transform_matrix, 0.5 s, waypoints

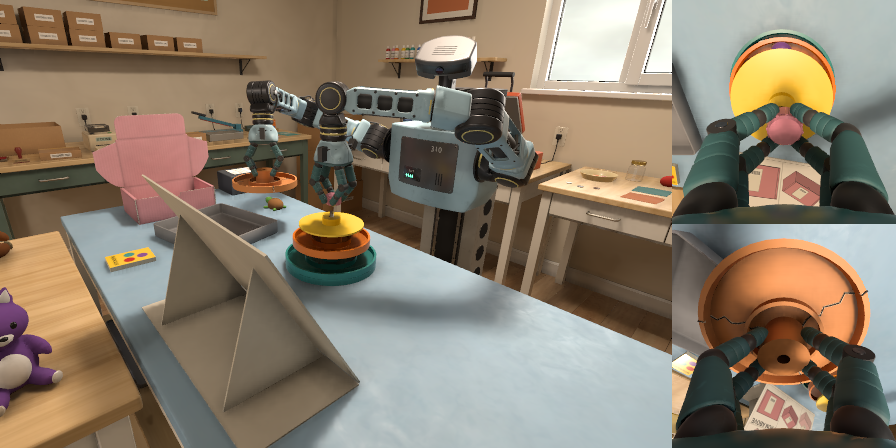R 483 -309 169, 11 15 -98, -81 59 0, 31, tips 19 -23 131, 19 25 131, -19 23 131, -19 -26 131. L 503 7 172, -1 1 -100, -20 98 1, 10, tips 19 13 130, 19 -12 130, -19 -11 130, -19 13 130. Base. Camera 1081 627 438, -64 -67 -37, -73 68 2
right matrix: -0.581 -0.806 0.114 0.483 -0.791 0.592 0.155 -0.309 -0.192 0.000 -0.981 0.169; gripper: 0.031; thumb: 0.019 -0.023 0.131; index: 0.019 0.025 0.131; middle: -0.019 0.023 0.131; ring: -0.019 -0.026 0.131
left matrix: -0.981 -0.196 -0.009 0.503 -0.196 0.981 0.005 0.007 0.008 0.007 -1.000 0.172; gripper: 0.010; thumb: 0.019 0.013 0.130; index: 0.019 -0.012 0.130; middle: -0.019 -0.011 0.130; ring: -0.019 0.013 0.130
base: 0.000 0.000 0.000

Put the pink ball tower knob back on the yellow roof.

right matrix: -0.581 -0.806 0.114 0.483 -0.791 0.592 0.155 -0.308 -0.192 0.000 -0.981 0.170; gripper: 0.016; thumb: 0.018 -0.010 0.127; index: 0.020 0.001 0.122; middle: -0.019 0.000 0.121; ring: -0.018 0.000 0.121
left matrix: -0.979 -0.205 -0.002 0.505 -0.205 0.979 -0.001 0.004 0.002 0.000 -1.000 0.163; gripper: 0.000; thumb: 0.018 0.007 0.128; index: 0.019 -0.002 0.126; middle: -0.019 -0.001 0.126; ring: -0.019 0.002 0.125
